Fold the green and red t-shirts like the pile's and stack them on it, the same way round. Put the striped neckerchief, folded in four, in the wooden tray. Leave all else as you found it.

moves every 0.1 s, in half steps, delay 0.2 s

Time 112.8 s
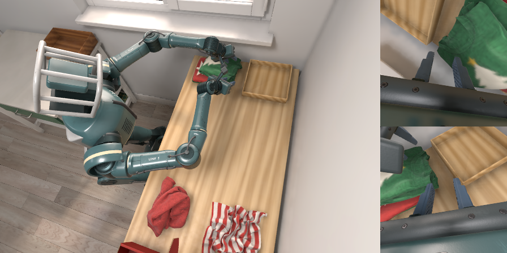C564 R515725413551562559578495438036e469693308 L520729448546585527411543517036e424690460

R467482446482490505500 L416478488501506508500
R467484446482490505500 L418484489503506509500
R466488447483490503500 L418488492503508509500
R466492447483490503500 L418496492503510509500
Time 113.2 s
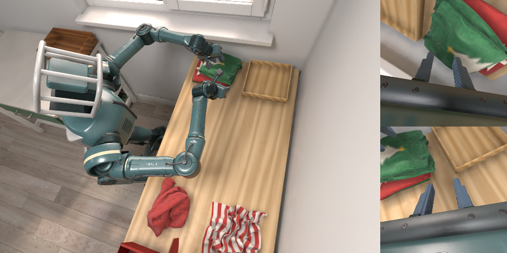C564 R507721401546570555582490444036e468688298 L503723446543586526410538522036e415687470

R464492446482488505500 L419500494505512511497
R464492446481486503500 L420500496506514509500
R463492448481484503500 L422500497508516510500
R463494448478484504500 L421502498508516510500
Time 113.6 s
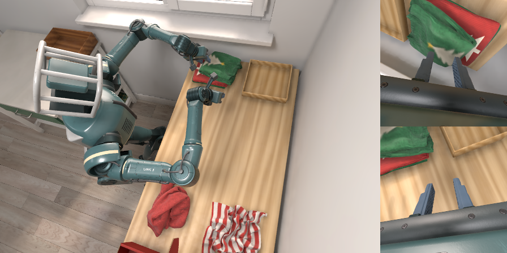C564 R500718390540578549587485453036e467684290 L485721444539588527410531530033e406686477

R465496449478486504500e491478474 L421502498508516510500
R468498456482486502500e491480474 L430502500506514509500
R472500463486488502500 L441502500504512508497
R481500472489492502500 L456504501503508507500
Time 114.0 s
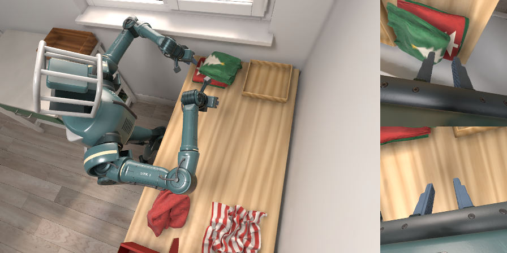C564 R492717379533585540592481465036e465680283 L468721444537589527413524542033e397686483

R487498481492496501500 L470502501504506505500
L486500500
hold
hold
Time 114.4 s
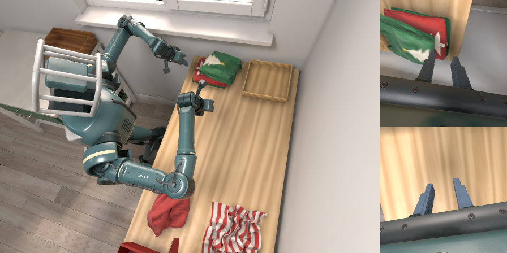C564 R487717372530589535594479473036e463678279 L458722445536589528415519549030e391685486

R500500500
hold
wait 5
L508502506499500502503
L518504513499500504506
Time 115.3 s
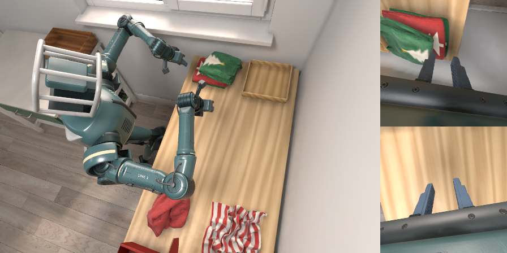C564 R487717372529589535594479473036e463678279 L458722444535589528415518549030e391685486

L531506519498502506500
L540508523499502509506
L546512525498500510500
L551516525498502510505
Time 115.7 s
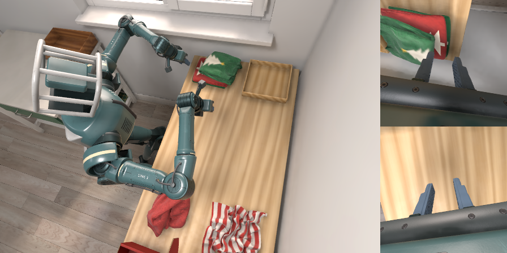C564 R487717372529589535594479473036e463678279 L462722447533591527415516550036e392686486

R500500500500498500500 L552518527499502512500
L551518525499502512505
L548522522498502510500
L547524520498502510504
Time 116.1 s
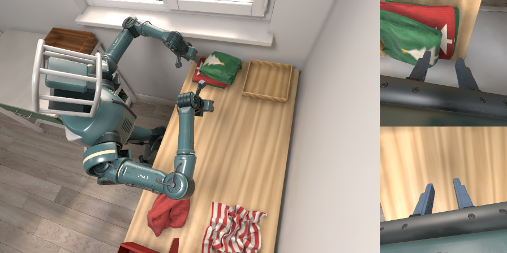C564 R487717372529589535594479474036e463678279 L472726452525593525414509550047e398686483

L547524520500502510500
L546526518500500510500
L546530515500500510500
L542534513499502509504
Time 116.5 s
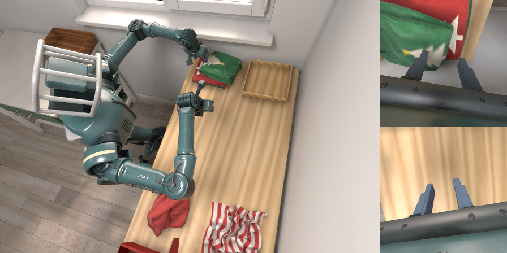C564 R487717372529589535594479474036e463678279 L482731456517596524414503552056e406688478

L538534509500502507500
L531530507500500507500
L524522504501500506500
L515514503500500503500
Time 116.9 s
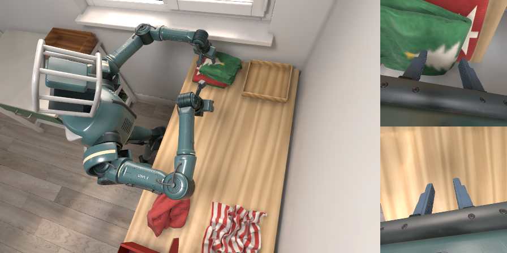C564 R487717372529589535594479474036e463678279 L491738459510597523415497552060e414690471

L508506503
hold
L500500500
hold
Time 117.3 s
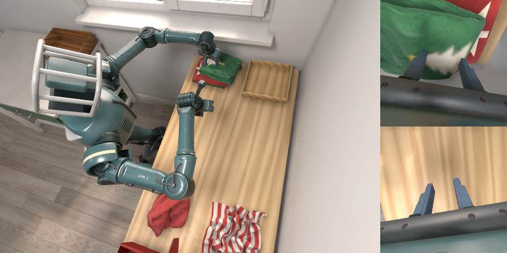C564 R487717372529589535594479474036e463678279 L495741460507597523415494552060e418691467

L500502500
L500508500
L500514500
L500512500
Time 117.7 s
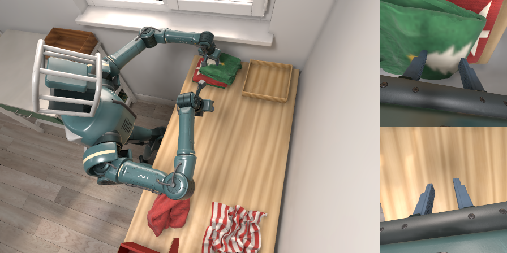C564 R487717372529589535594479474036e463678279 L495741460508597523415494552060e418691467

L500508500
L500504500
hold
L500502500
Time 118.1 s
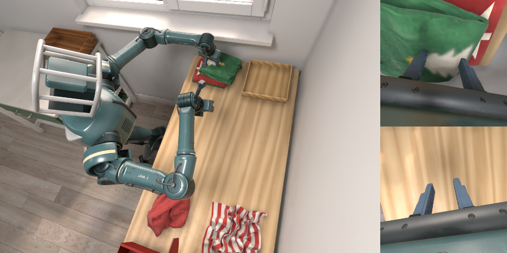C564 R487717372529589535594479474036e463678279 L495744460508597523415494552060e418692467

L500504500
L500504500
hold
L498502499500498500500
